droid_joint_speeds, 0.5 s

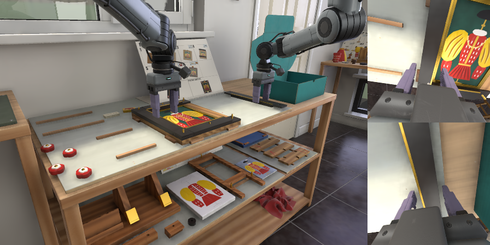R joints 2 10 -7 80 -47 -76 18, 399 -220 30, 0 0 -100, 58 -82 0, 63. L joints -52 18 -20 124 14 -69 48, 97 201 81, 0 0 -100, 58 -82 0, 57. Torso joints 625. Base. Camera -636 174 326, 93 -4 -36, -5 -100 -1

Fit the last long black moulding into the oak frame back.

[0.01, 0.02, -0.04, -0.04, 0.04, 0.04, -0.01, 0.33, 0.00, 0.00, 0.00, 0.00, 0.00, 0.00, 0.00, 0.39, 0.000, 0.000, 0.000, 0.000]
